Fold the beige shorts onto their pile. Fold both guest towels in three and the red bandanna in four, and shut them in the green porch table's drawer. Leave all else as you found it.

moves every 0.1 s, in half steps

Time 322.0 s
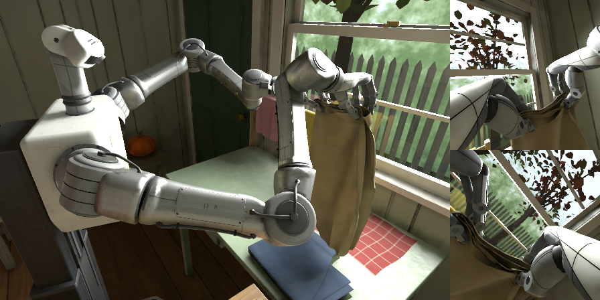C527 R589565431551586503575454548001t516532634i524548634m506550635r489552631e523596361 L573568455564561454425563479001t516462635i526446636m507445637r489449632e464541539

Rt505539482 Lt506455476
Rt505539482 Lt506455476
Rt505539482 Lt506455477
Rt505539482 Lt506455477
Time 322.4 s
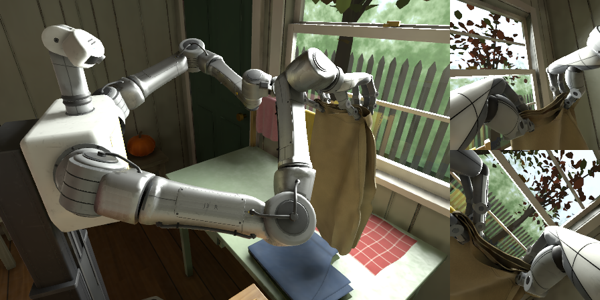C527 R589565431551586503575454548001t516532634i524548634m506550635r489552631e523596361 L573568455564561454425563479001t516462635i526446636m507445637r489449632e464541539

Rt505539482 Lt506455477
Rt505539482 Lt506455477
Rt505539482 Lt506455476
Rt505539482 Lt506455476
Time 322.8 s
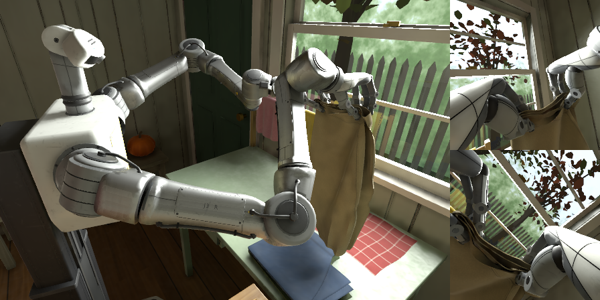C527 R589565431551586503575454548001t516532634i524548634m506550635r489552631e523596361 L573568455564561454425563479001t516462635i526446636m507445637r489449632e464541539

Rt505539482 Lt506455477
Rt505539482 Lt506455477
Rt505539482 Lt506455477
R501500496t505539482 L499500502t506455477
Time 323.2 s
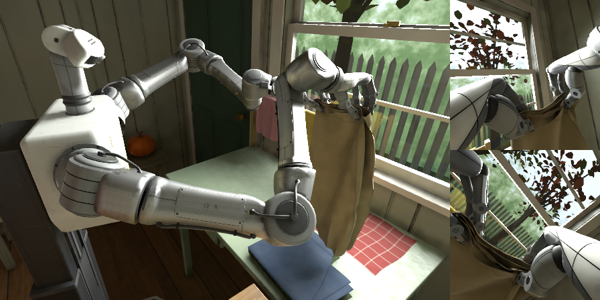C527 R589565431551586503575454548001t516532634i524548634m506550635r489552631e523596361 L573568455564561454425563479001t516462635i526446636m507445637r489449632e464541539

R502506494500502500500t505539482 L500506500t506455476
R506512492499502502500t505539482 L504512498499500502500t506455476e509506492
R509516492t505539482 L507518498497500503500t506455477e512510492
R511518491499502502500t505539482 L507520498t506455477
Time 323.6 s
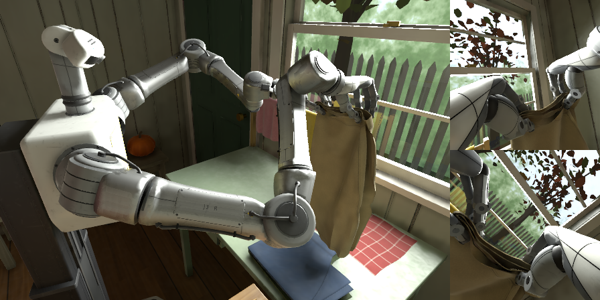C527 R590568431550586502576455548001t516532634i524548634m506550635r489552631e523597360 L574571455564562454424562478001t516462635i526446636m507445637r489449632e465542538

R509522489t505539482 L507522495499500502500t506455477
R508522491499500502500t505539482 L507522498t506455477
R506520492t505539482 L504520498499500502500t506455476
R501518493499502502500t505539482 L497520497499500504500t506455476
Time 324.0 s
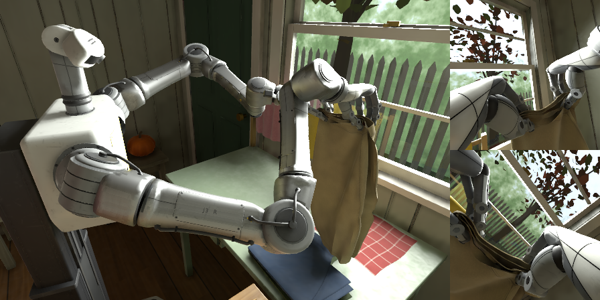C527 R592573429549587501576457548001t516532634i524548634m506550635r489552631e522600359 L576576453563562453424561478001t516462635i526446636m507445637r489449632e467546537

R491516489499502504500t505539482 L488516495t506455477
R483514486t505539482 L481514492499500504500t506455477
R476514482499502504500t505539482 L473514488499500504500t506455477
R473516480501502506500t505539482 L469514484499500504500t506455476e501494496
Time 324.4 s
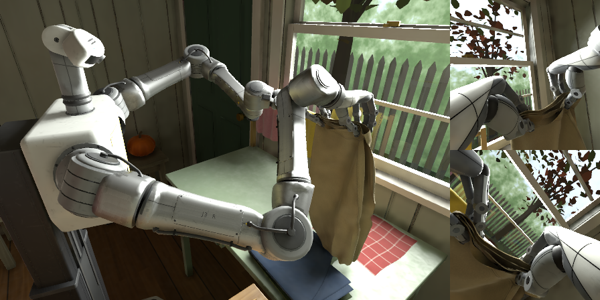C527 R589577427546589500578459548001t516532634i524548634m506550635r489552631e521603357 L572580451561564452422558478001t516462635i526446636m507445637r489449632e468547537

R471516478501502506500t505539482 L467514483501500506500t506455476e501494496
R468516476499502504500t505539482 L466514482501500506500t506455477e501496496
R467516477498502506500t505539482 L464514483499500504500t506455477e501500498
R467516477t505539482 L463514482499500504500t506455477e501498498
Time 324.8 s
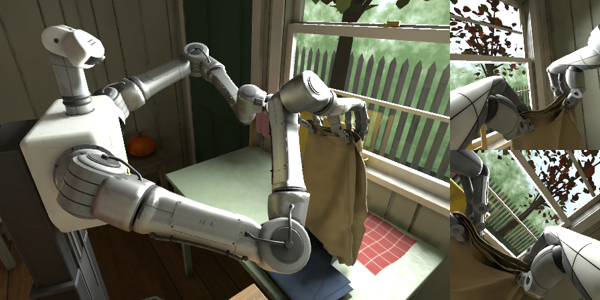C527 R582581423543590499579462548001t516532634i524548634m506550635r489552631e519607353 L566583447559565452420555477001t516462635i526446636m507445637r489449632e467545537

R467516477499502504500t505539482 L464514483499502507500t506455476
R468516479499502507500t505539482 L466514482499502507500t506455476
R468516479498502509500t505539482 L464512483499500507500t506455477
R467518480498502509500t505539482 L463514485499500507500t506455477
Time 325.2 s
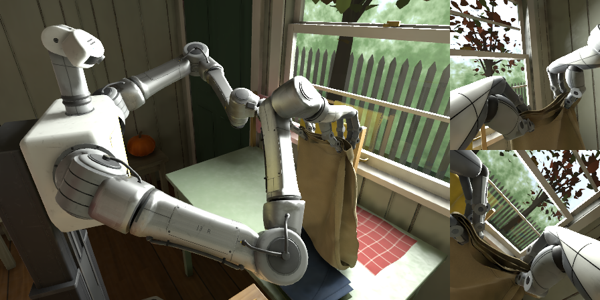C527 R575585419539592498581466548001t516532634i524548634m506550635r489552631e517610350 L559587443555568451417551477001t516462635i526446636m507445637r489449632e467544536

R467516480499502507500t505539482 L463514485499502507500t506455476e501496496
R466518482499502507500t505539482 L462514486499502507500t506455476e500494497
R466518482498502509500t505539482 L462512486498500509500t506455477e500498500
R466516482498502509500t505539482e494504479 L465514486498500509500t506455477e503500497
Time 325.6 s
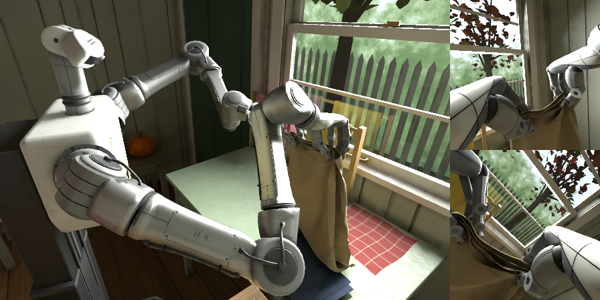C527 R568589415535594497583471548001t516532634i524548634m506550635r489552631e516613348 L551590440551570450415546477001t516462635i526446636m507445637r489449632e468543536

R467518480496502507500t505539482e494494464 L465516486499502507500t506455476e503500497
R467518480496500507500t505539482e493486455 L463516485498502506500t506455476e503508497
R469518482498500509500t505539482e493484452 L464518483498500506500t506455477e507526504
R470520480499502507500t505539482e491482451 L466518485499500507500t506455477e507532504
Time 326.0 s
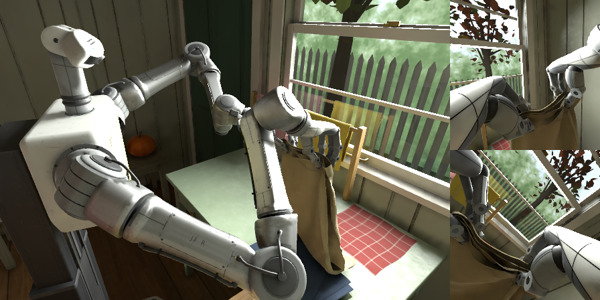C527 R560593412530595495584476548001t516532634i524548634m506550635r489552631e514611339 L544595436548571449412542476001t516462635i526446636m507445637r489449632e469545535

R470522480499502507500t505539482e490482450 L466518485498502509500t506455476e507522501
R469522482498502509500t505539482e489480451 L466518485496502507500t506455476e505512494
R469520482498500509500t505539482e489478451 L466518485498500506500t506455476
R469522482499500507500t505539482e487478453 L466520485499500507500t506455477
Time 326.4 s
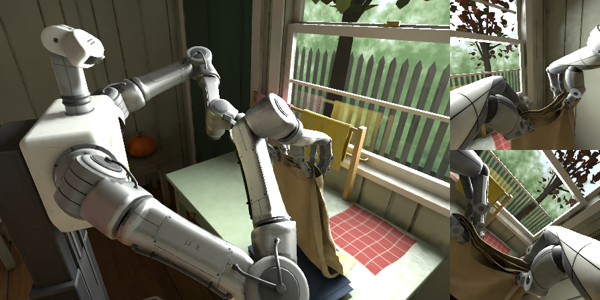C527 R554598408525597494586481548001t516532634i524548634m506550635r489552631e512607328 L537599432544573447410537476001t516462635i526446636m507445637r489449632e470548534

R470522480499502507500t505539482e486476452 L467520486499500507500t506455477
R471522481499502507500t505539482e485484459 L467520486499502507500t506455476
R473520483499500507500t505539482e486496473 L467520486498502506500t506455476
R473522485496500507500t505539482 L471522488498500506500t506455476
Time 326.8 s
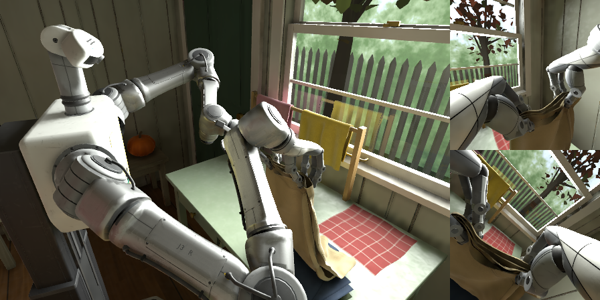C527 R548603405521597493586485548001t516532634i524548634m506550635r489552631e509604320 L532603429541574447409533476001t516462635i526446636m507445637r489449632e472550532

R476524485498502506500t505539482 L472522490498500506500t506455477
R476526485499502504500t505539482 L473522488498500506500t506455477
R476528485499502504500t505539482 L473524488499500504500t506455476e511546499
R476526485498500506500t505539482 L473526488499502504500t506455476e509554505
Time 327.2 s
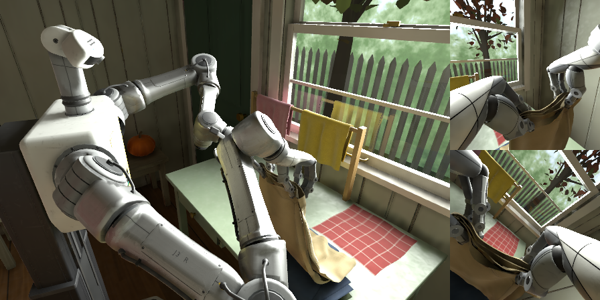C527 R542609401517598491587489548001t516532634i524548634m506550635r489552631e506607317 L526609426538575446407529475001t516462635i526446636m507445637r489449632e475556531

R477526486498500506500t505539482 L475526489498502506500t506455476
R479526488498502506500t505539482 L476524491t506455477
R479524488t505539482 L476522491499500504500t506455477
R483520489499502504500t505539482e488522495 L478520492498500506500t506455476
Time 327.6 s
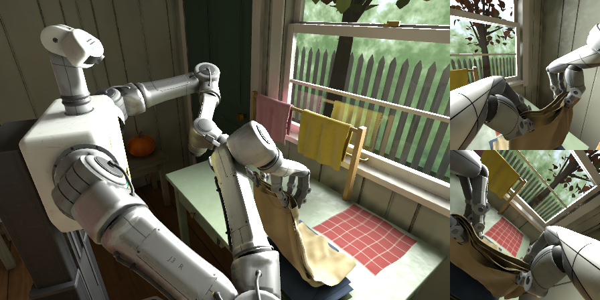C527 R538615398513599490587493548001t516532634i524548634m506550635r489552631e503609314 L521615423535576445406525475001t516463635i526446636m507445637r489449632e477564529

R486516491498500506500t505539482e490540512 L481516495t506455476
R490510494t505539482e492540519 L487510497497500503500t506455476
Rt505539482e495522512 Lt506455477
R498500499t505539482 Lt506455477
